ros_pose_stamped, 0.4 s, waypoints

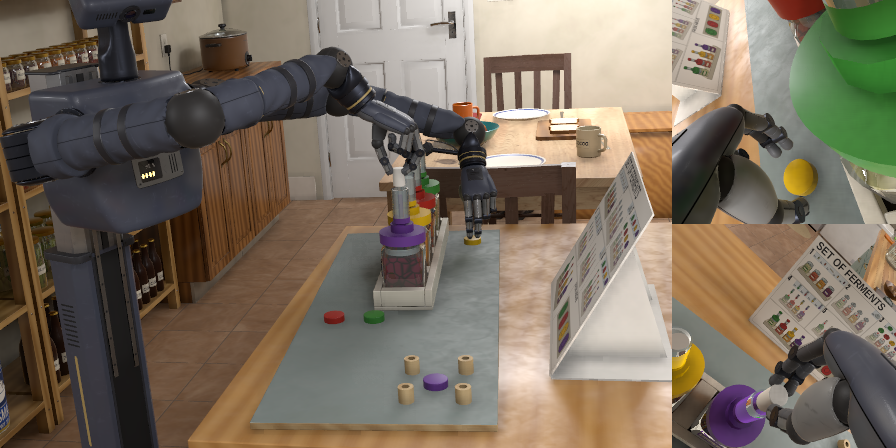R 517 223 273, -3 4 -100, 85 53 0, 14, tips 14 32 124, 25 62 126, 6 60 125, -10 43 56, -22 41 51. L 471 587 47, 0 0 -100, -57 82 0, 50, tips 15 -14 125, 24 -80 126, 7 -79 126, -10 -40 66, -21 -39 60. Base. Camera 1445 -1230 669, -57 77 -28, 81 58 -8
right_pose: {position: {x: 0.5170, y: 0.2231, z: 0.2729}, orientation: {x: -0.486, y: -0.874, z: -0.010, w: 0.021}}
right_gripper: {position: 0.0141}
right_thumb: {thumb_x: 0.0144, thumb_y: 0.0321, thumb_z: 0.1243}
right_index: {index_x: 0.0245, index_y: 0.0620, index_z: 0.1257}
right_middle: {middle_x: 0.0065, middle_y: 0.0605, middle_z: 0.1246}
right_ring: {ring_x: -0.0101, ring_y: 0.0425, ring_z: 0.0562}
right_little: {little_x: -0.0216, little_y: 0.0415, little_z: 0.0508}
left_pose: {position: {x: 0.4706, y: 0.5868, z: 0.0472}, orientation: {x: 0.298, y: -0.955, z: -0.001, w: 0.001}}
left_gripper: {position: 0.0499}
left_thumb: {thumb_x: 0.0146, thumb_y: -0.0145, thumb_z: 0.1246}
left_index: {index_x: 0.0236, index_y: -0.0795, index_z: 0.1259}
left_middle: {middle_x: 0.0066, middle_y: -0.0793, middle_z: 0.1256}
left_ring: {ring_x: -0.0101, ring_y: -0.0400, ring_z: 0.0659}
left_little: {little_x: -0.0212, little_y: -0.0388, little_z: 0.0601}
base: {forward: 0.0000, left: 0.0000, turn_left: 0.000}

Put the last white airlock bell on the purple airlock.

right_pose: {position: {x: 0.5178, y: 0.2218, z: 0.2493}, orientation: {x: -0.484, y: -0.874, z: -0.019, w: 0.038}}
right_gripper: {position: 0.0000}
right_thumb: {thumb_x: 0.0163, thumb_y: 0.0449, thumb_z: 0.1203}
right_index: {index_x: 0.0227, index_y: 0.0534, index_z: 0.1230}
right_middle: {middle_x: 0.0062, middle_y: 0.0566, middle_z: 0.1234}
right_ring: {ring_x: -0.0105, ring_y: 0.0420, ring_z: 0.0560}
right_little: {little_x: -0.0212, little_y: 0.0415, little_z: 0.0507}
left_pose: {position: {x: 0.4712, y: 0.5863, z: 0.0473}, orientation: {x: 0.298, y: -0.955, z: -0.001, w: 0.001}}
left_thumb: {thumb_x: 0.0147, thumb_y: -0.0137, thumb_z: 0.1245}
left_index: {index_x: 0.0236, index_y: -0.0796, index_z: 0.1259}
left_middle: {middle_x: 0.0066, middle_y: -0.0793, middle_z: 0.1255}
left_ring: {ring_x: -0.0101, ring_y: -0.0401, ring_z: 0.0657}
left_little: {little_x: -0.0209, little_y: -0.0387, little_z: 0.0600}
